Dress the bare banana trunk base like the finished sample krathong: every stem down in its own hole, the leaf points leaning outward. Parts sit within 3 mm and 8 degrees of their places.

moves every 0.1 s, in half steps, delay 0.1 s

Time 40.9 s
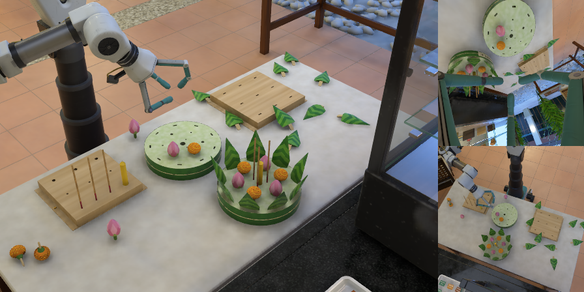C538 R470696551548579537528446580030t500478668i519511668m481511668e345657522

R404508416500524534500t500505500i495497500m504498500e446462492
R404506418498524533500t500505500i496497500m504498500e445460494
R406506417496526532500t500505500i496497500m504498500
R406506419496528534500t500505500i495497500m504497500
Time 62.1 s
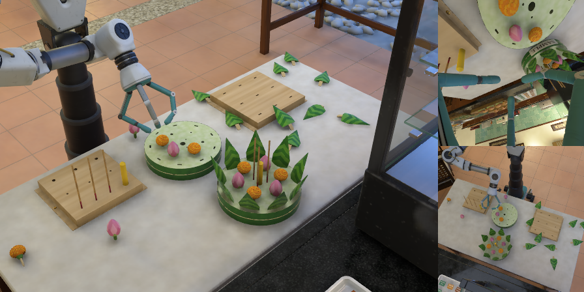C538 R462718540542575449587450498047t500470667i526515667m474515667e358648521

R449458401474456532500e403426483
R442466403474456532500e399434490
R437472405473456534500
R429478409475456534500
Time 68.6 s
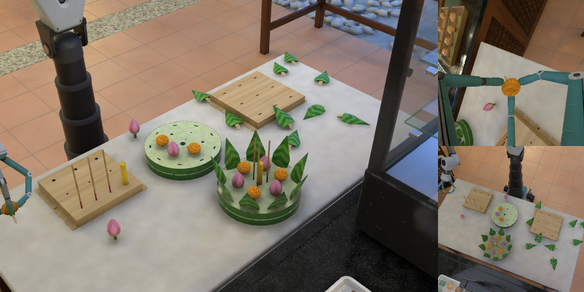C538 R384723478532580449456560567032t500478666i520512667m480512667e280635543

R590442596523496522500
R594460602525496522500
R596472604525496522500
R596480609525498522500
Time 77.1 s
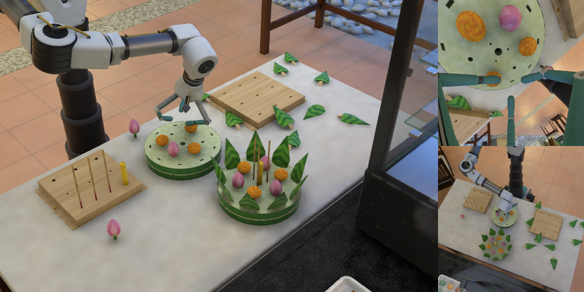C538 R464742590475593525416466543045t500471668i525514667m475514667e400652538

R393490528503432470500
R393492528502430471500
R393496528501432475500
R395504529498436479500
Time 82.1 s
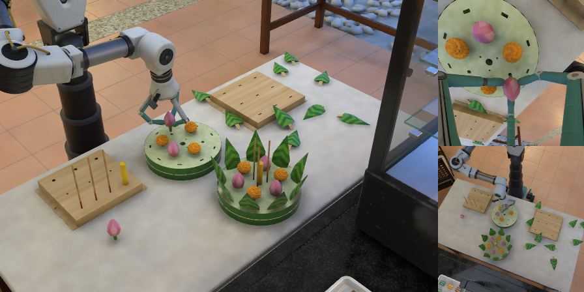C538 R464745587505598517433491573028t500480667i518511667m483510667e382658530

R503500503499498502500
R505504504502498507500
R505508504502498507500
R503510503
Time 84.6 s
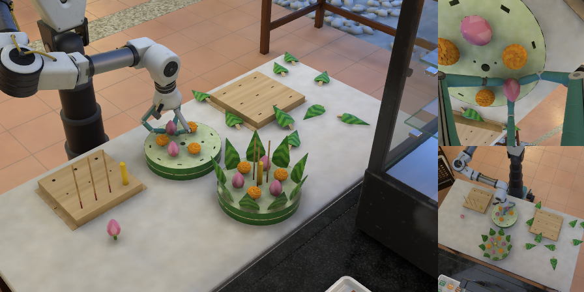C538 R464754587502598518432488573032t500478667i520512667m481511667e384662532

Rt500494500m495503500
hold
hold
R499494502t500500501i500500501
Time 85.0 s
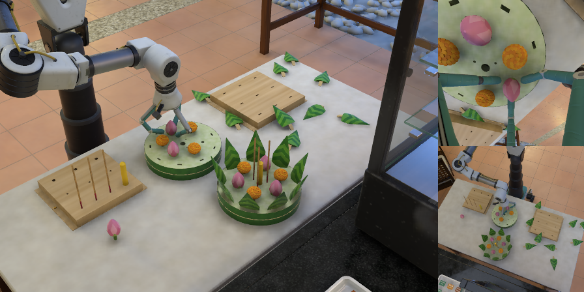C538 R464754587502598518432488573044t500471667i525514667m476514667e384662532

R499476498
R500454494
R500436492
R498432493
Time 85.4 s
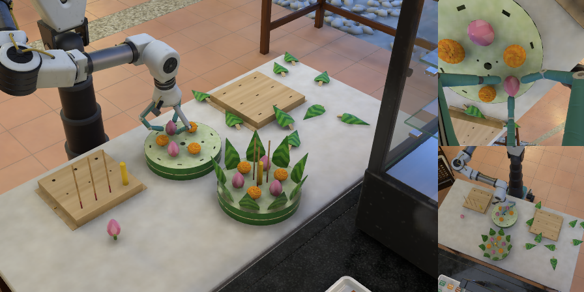C538 R464748586502598518432488573044t500471668i525514668m475514667e383659531

R499448496
hold
hold
hold
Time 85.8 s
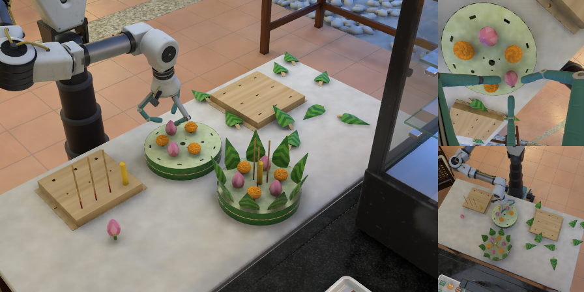C538 R464742585502598518432488573044t500471668i525514668m475514667e383656530

hold
R487488481t500505500i495497500m504498501
R474478456498500501500
R452468423493500502500t500505500m504497501e437462466
R440466402491500501500t500503499i497498499m503498499
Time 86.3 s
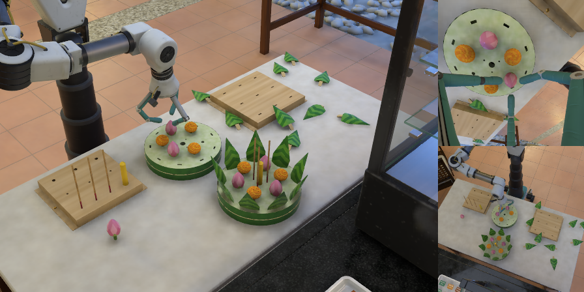C538 R462739581501598517432488573035t500476668i520512668m479513668e378653527

R431470385489500501500t500501500i499500500m501499500
R428478380489500501500
R427484377487500502500i501500500
R426488379487500502500
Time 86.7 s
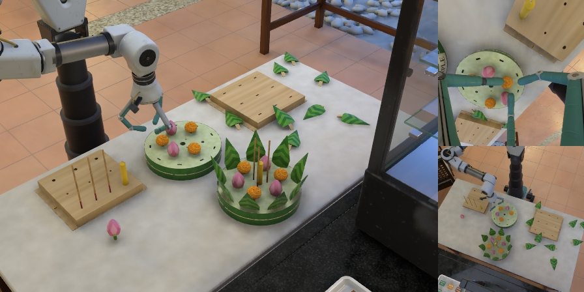C538 R450735560501599511432493573031t500478668i519511668m480511668e361647521

R427496382489500503500e414478486
R433504392489500501500e423482491
R453526421
R474542456
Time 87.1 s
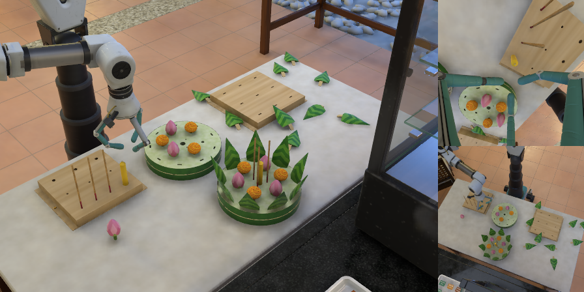C538 R438735539501600505433497574032t500478668i520511667m480511668e348644519

R490538486498500501500
hold
hold
hold
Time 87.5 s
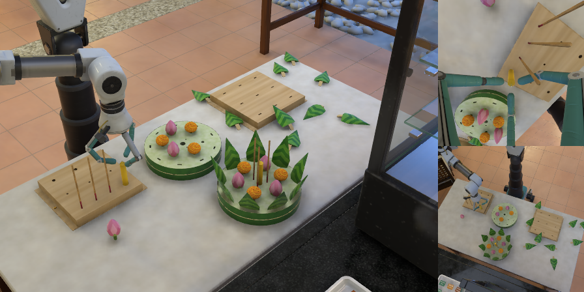C538 R436741535500600504432498574032t500478668i520511667m480511668e347647519

R498514501
R496530501501500498500
R496540501
R498534499
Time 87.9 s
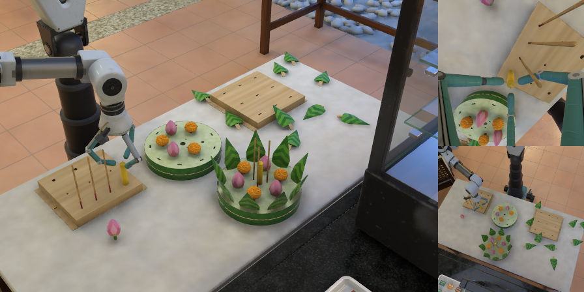C538 R435744535501600504432498574032t500478668i520511667m480511668e347649520

R499522502
hold
hold
hold
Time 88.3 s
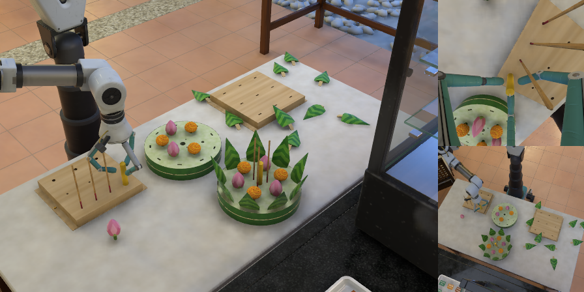C538 R435748534501600504432498574032t500478668i520511667m480511668e347650520

Rt500503500i497499500m503498500
Rt500505500i496498500m505497500
Rt500505500i496498500
Rt500505500i496498500m505497500
Rt500505500i496498500m505497500
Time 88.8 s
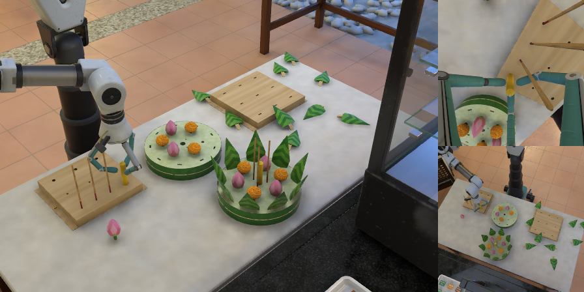C538 R435748534501600504432498574021t500483668i515509667m485508668e347650520

Rt500505500i496498500m505497500
Rt500505499i496497500m505497499
Rt500500499i496497500m500500499
Rt500502499i498499499m503498498
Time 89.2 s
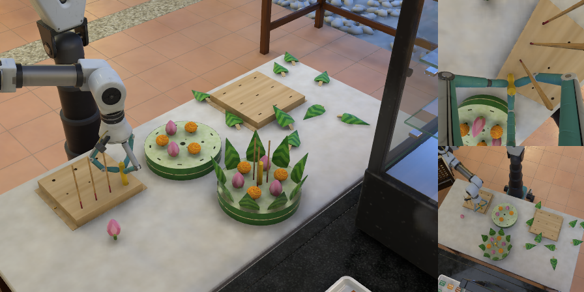C538 R435748534501600504432498574012t500487668i511506668m489506668e347650520

Rt500505497i496498497m506496496
R501494502t500506497
R501478502i496497497
R501458502
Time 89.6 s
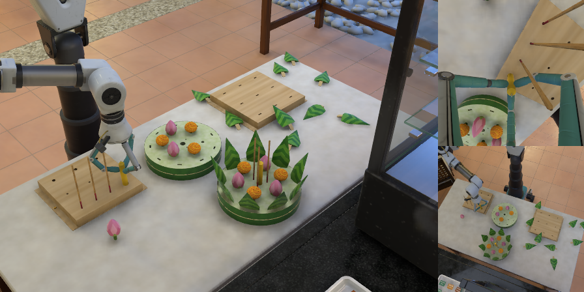C538 R435747535501600504432498574011t500488667i511506667m490506667e347650520

R503438505
R509426513
R527418533499500502500
R551416553e555464498
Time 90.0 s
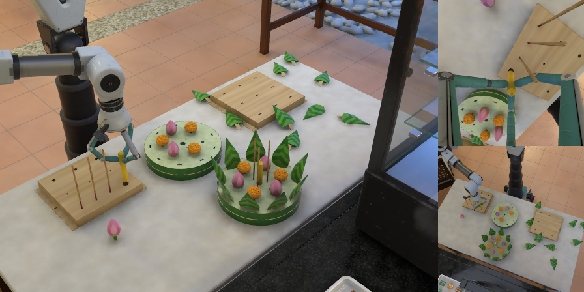C538 R437736536502600504433498574011t500488667i511506667m490506667e347645519

R571426576499500504500e583468502
R586440589e598478509
R592460597501500504500e612488517
R595476600
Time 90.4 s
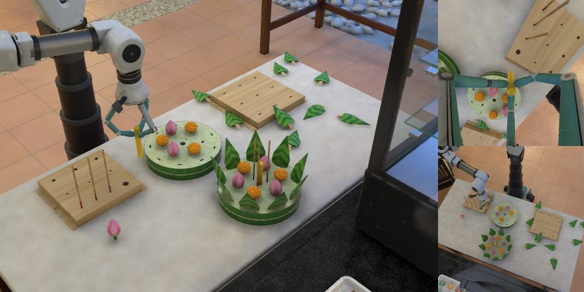C538 R450725550500600503433497574011t500488667i511506667m490506667e364641521

R596492603501500504500
R594506602
R588524596499500502500
R579538585
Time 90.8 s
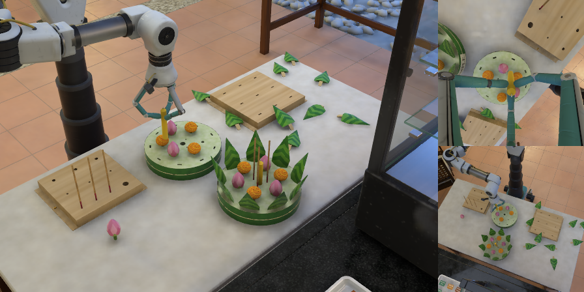C538 R466725567497600504433495574011t500488667i511506667m490506667e385643528

R553550558
R528554532e533526523
R507538511e512518510
R501518502t500504498i495498497
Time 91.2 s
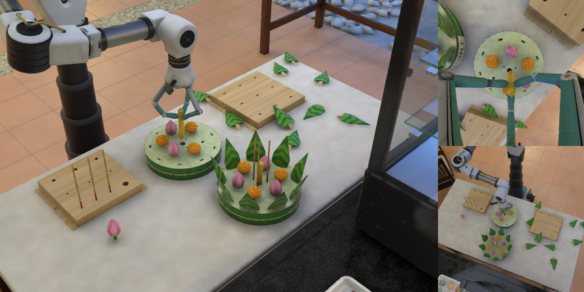C538 R473734575497600503433495574011t500488667i511506667m490506667e393647533

R499504502
hold
hold
hold
R499500502
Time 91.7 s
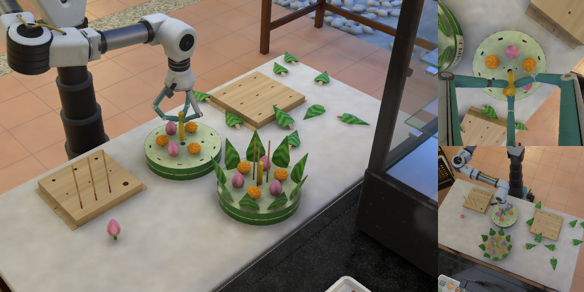C538 R473735575498600504433496574011t500488667i511507667m490506667e393648533

R499504502499500498500
R500508500
R500508500499500496500
R499508502
R499510502
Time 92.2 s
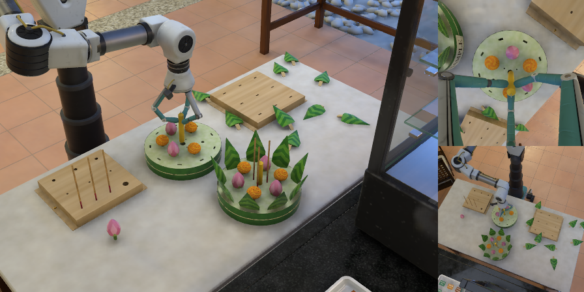C538 R473736574499600503433497574011t500488667i511507667m490506667e392649533

R501510504
R501512502
R501510504
R499512502
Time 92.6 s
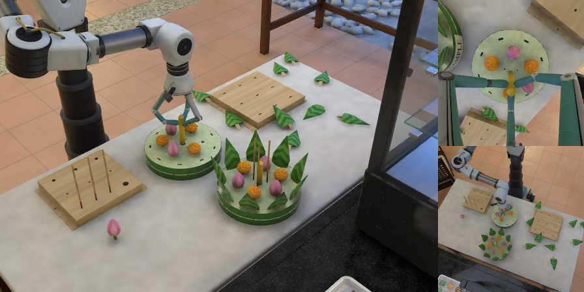C538 R473739574500600503433497574011t500488667i511507667m490506667e392650533

R499510502
R499512502
R501510504
R501512504
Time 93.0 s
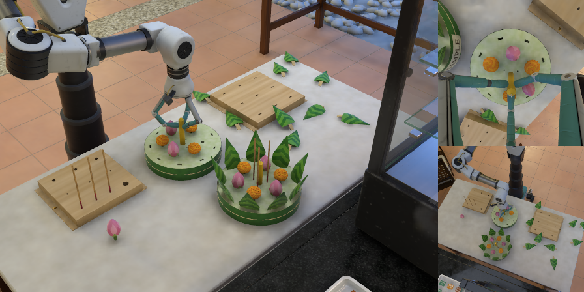C538 R473741574500600503433497574011t500488667i511507667m490506667e392652533

R499512504
R499512502
R499510502
R499510502
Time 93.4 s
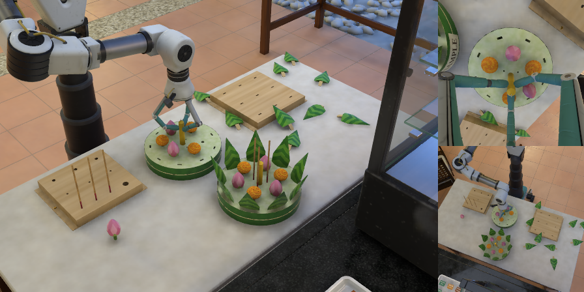C538 R473743574500600503433497574011t500488667i511507667m490506667e392653534

hold
hold
hold
Rt500502499i498498499m503498499
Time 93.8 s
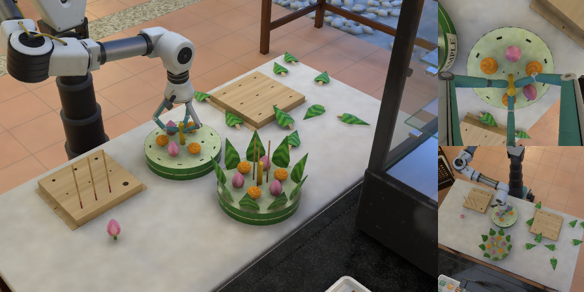C538 R473744574500600503433497574013t500487667i511507667m489506668e392653534

Rt500500499i499500500m501500500
Rt500499500i501500500m499500500
R501500502t500498500i501501500m499501500
Rt500498500i502501500m498501500
Rt500497500i503502500m498501500
Rt500493500i506503500m493504500
Rm494503500
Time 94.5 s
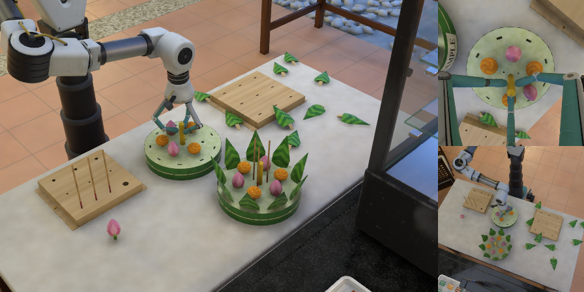C538 R473745574500600503433497574022t500482667i515509667m485508668e392654534

hold
Ri501501501
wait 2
R499472502t500494500i505503500m495503500
R497446495500502500500t500492501i507503500m494504500
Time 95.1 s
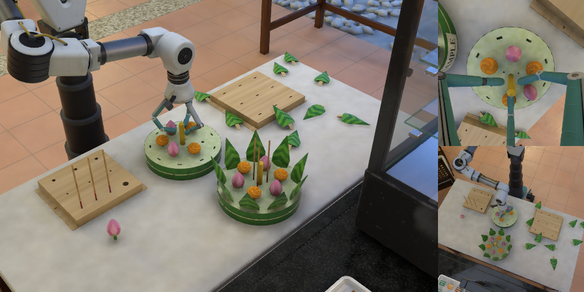C538 R473744574500600503433497574033t500477667i520512668m480511668e392653534

R483430466501506498500
R467436431502512499500t500498500
R449450399503516497500e416466453
R444466382505520497500e405474456
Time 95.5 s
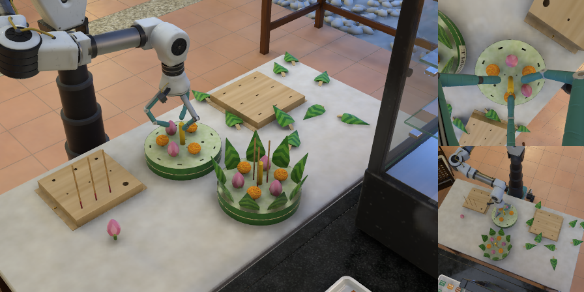C538 R469733564501600504437498578044t500471668i525514668m475514668e383647528

R441478378505522497500e401480461
R439488377505524497500e403490468
R439494377503524497500e408490474
R441496378504524495500
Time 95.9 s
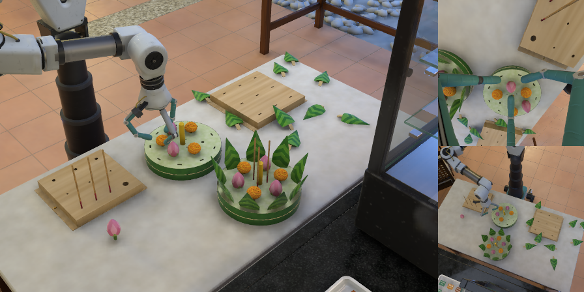C538 R459731542504600507448496585044t500471668i525514668m475514668e366644522

R441500378504524495500
R441506378506524495500
R441512378505524497500
R441520378505524497500
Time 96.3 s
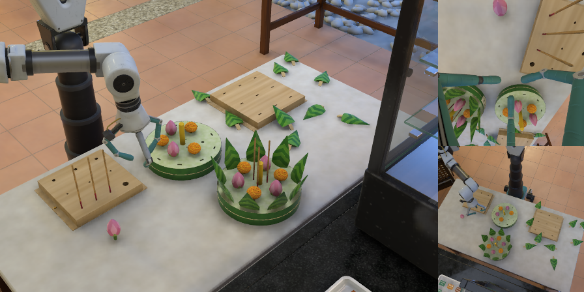C538 R449732520508599510461494592044t500471668i525514668m475514668e352644519

R441528379505522497500e454506499
R442536382503522497500
R445548391503520497500
R452558404503516497500
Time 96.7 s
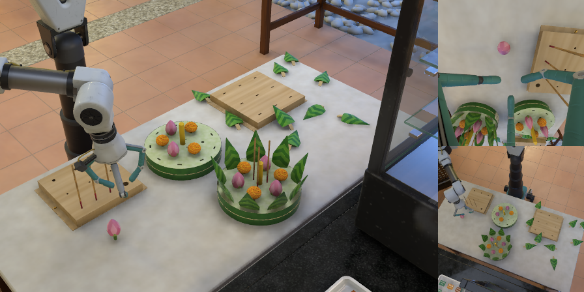C538 R439738499511599512473492596044t500471668i525514668m475514668e345646519

R466562433502510499500
R481560465500506500500
R495540490
hold
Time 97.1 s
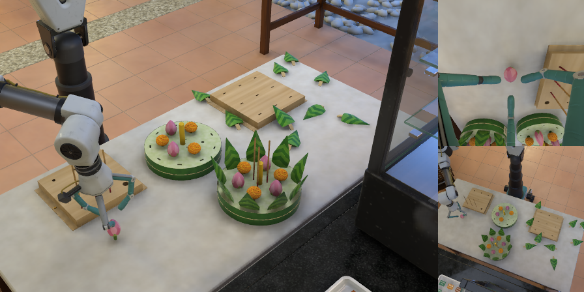C538 R435749490512598513478490597044t500471668i525514668m475514668e346651520

hold
hold
R499510504
R499524502498500499500
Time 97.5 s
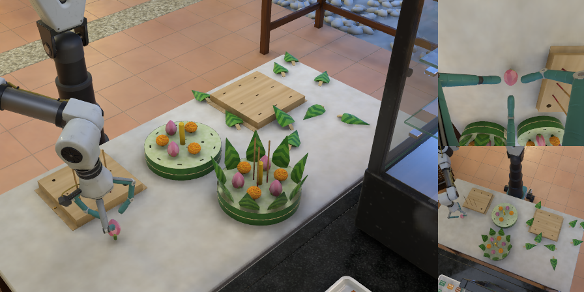C538 R435749490513598512478491597044t500471668i525514668m475514668e346652520

R499536504
R499540504e511516504
R499536504
R499528502
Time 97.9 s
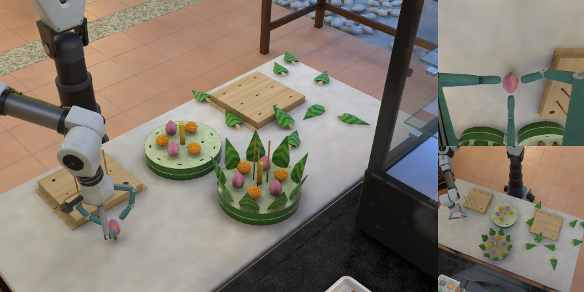C538 R435757490513599512478491597044t500471668i525514668m475514668e347654521

R501516502
hold
hold
hold
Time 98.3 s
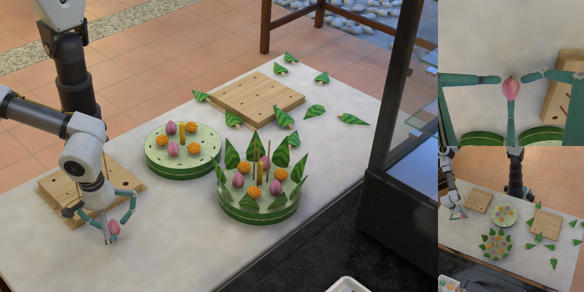C538 R435759490513599511478492597044t500471668i525514668m475514668e348655521

Rt500503500i497499500m503498500
Rt500505500i495498500m505497500
Rt500505500i495498500
Rt500505500i495497500m505497500
Rt500505500i496497500m505497500
